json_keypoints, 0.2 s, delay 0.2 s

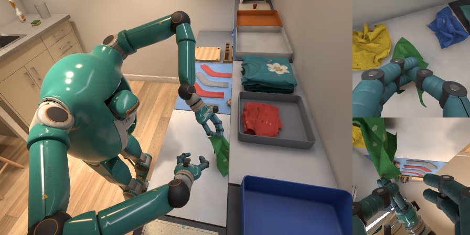R 458 -145 223, 7 84 -53, -99 -1 -14, 32, tips 0 -25 146, 12 24 146, -12 23 146. L 541 7 203, 62 -26 -74, -40 -92 -1, 0, tips 0 3 145, 12 1 146, -12 -5 147. Base. Camera 526 -557 877, -20 67 -71, 97 22 -7
{"right": {"points": [449.4, -245.9, 286.8, 483.6, -144.4, 226.9, 432.1, -144.7, 219.4], "thumb": [0.0, -25.4, 145.6], "index": [11.5, 23.9, 146.1], "middle": [-11.5, 23.4, 146.3]}, "left": {"points": [466.3, 38.9, 291.6, 537.0, -1.9, 203.1, 545.0, 16.5, 203.2], "thumb": [0.0, 3.2, 144.7], "index": [11.5, 0.6, 146.3], "middle": [-11.5, -4.9, 147.3]}, "base": [0.0, 0.0, 0.000]}

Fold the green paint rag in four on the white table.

{"right": {"points": [449.5, -245.7, 286.8, 483.7, -144.2, 226.8, 432.0, -144.6, 219.3], "thumb": [0.0, -25.4, 144.8], "index": [11.5, 24.3, 146.2], "middle": [-11.5, 23.7, 146.4]}, "left": {"points": [441.9, 52.5, 336.4, 509.9, 11.4, 245.9, 517.9, 29.7, 245.8], "thumb": [0.0, -20.0, 129.5], "index": [11.5, 19.9, 135.2], "middle": [-11.5, 16.2, 135.3]}}
